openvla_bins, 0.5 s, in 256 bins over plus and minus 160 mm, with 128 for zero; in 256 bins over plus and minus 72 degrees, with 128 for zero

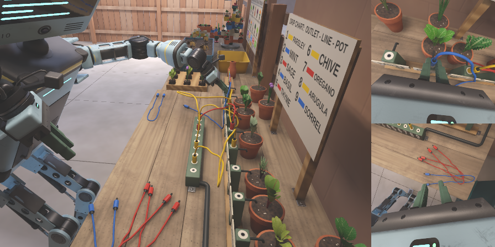R -249 53 505, 40 67 63, 46 45 -77, 27. L 197 -159 1152, 70 65 28, -12 50 -86, 13. Base. Camera 1370, 2 -86 -50

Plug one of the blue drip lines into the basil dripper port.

128 128 128 128 128 128 63 127 128 128 128 128 128 58 128 128 128
